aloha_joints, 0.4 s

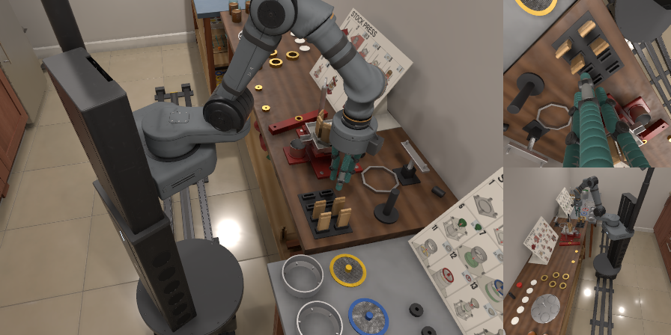R joints 35 21 16 118 -14 54 42, 357 -342 932, 0 1 -100, -92 38 1, 26. Torso joints 722. Base. Camera -219 -708 1648, 42 55 -72, 79 -62 -1
[0.617, 0.364, 0.283, 2.059, -0.246, 0.946, 0.730, 0.20, 0.722, 0.000, 0.000, 0.000]

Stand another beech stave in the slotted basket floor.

[0.636, 0.389, 0.381, 2.023, -0.227, 0.864, 0.774, 0.20, 0.722, 0.000, 0.000, 0.000]
